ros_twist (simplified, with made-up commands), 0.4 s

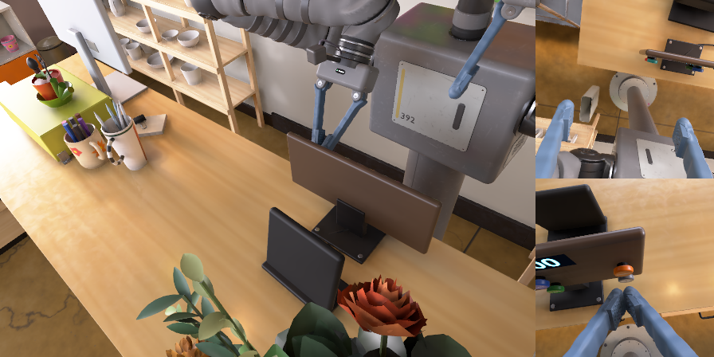R 358 -86 1203, 57 4 -82, 7 -100 -1, 0. L 310 184 1386, 0 -1 -100, 8 -100 1, 124. Camera 759 271 1689, -41 -56 -72, -71 69 -13

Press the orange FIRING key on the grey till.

right_twist: {linear: {x: 0.050, y: 0.001, z: -0.002}, angular: {x: 0.00, y: -0.02, z: 0.01}}
right_gripper: {position: 0.000}
left_twist: {linear: {x: 0.000, y: 0.000, z: 0.000}, angular: {x: 0.00, y: 0.00, z: 0.00}}
left_gripper: {position: 0.124}
